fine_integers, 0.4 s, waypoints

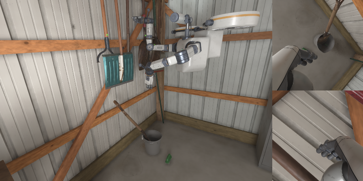R 450 -460 1828, 95 -27 14, -29 -94 18, 83, tips 15 -2 125, 21 96 126, 4 96 126, -12 96 122, -27 96 107. L 380 42 1214, -59 -72 -36, -50 -1 86, 96, tips 15 12 123, 21 -106 124, 4 -106 125, -13 -107 122, -28 -104 102. Camera 675 1233 1533, -12 -94 -31, -99 14 -5
44969,-45974,182750,18573,-918,20888,8281,1519,-209,12473,2109,9588,12585,429,9555,12568,-1244,9609,12159,-2741,9591,10661,38037,4156,121381,16650,-9948,-1950,9600,1503,1198,12309,2111,-10566,12424,399,-10619,12530,-1255,-10691,12154,-2815,-10437,10222

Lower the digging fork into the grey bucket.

51706,-47573,183871,18405,-686,20983,7474,1518,718,12568,2109,9133,12580,432,9226,12541,-1244,9209,12159,-2739,9492,10718,38091,4166,121402,16651,-9945,-1951,9600,1500,1196,12309,2112,-10564,12424,399,-10617,12530,-1257,-10692,12154,-2816,-10436,10223
